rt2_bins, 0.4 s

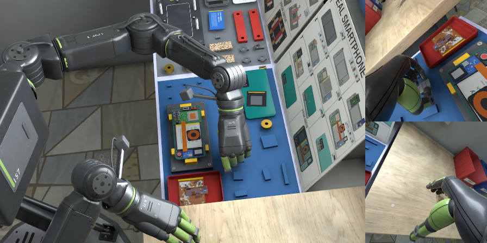R 491 -155 175, 0 0 -100, 100 0 0, 96, tips 15 -12 123, 21 106 124, 4 106 125, -13 107 122, -28 104 102. L 564 139 6, 0 -1 -100, -24 97 0, 7, tips 18 -31 106, 18 -62 109, 6 -44 66, -10 -41 59, -22 -41 54. Base. Camera 740 -680 1264, -20 58 -79, 97 20 -9

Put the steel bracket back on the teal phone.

0 128 128 128 128 128 128 0 128 128 128 128 128 128 128 128 128 128 128 128 128 128 128 128 128 136 128 128 128 247 128 128 128 128 128 128 128 128 128 128 128 128 128 128 128 128 128 128
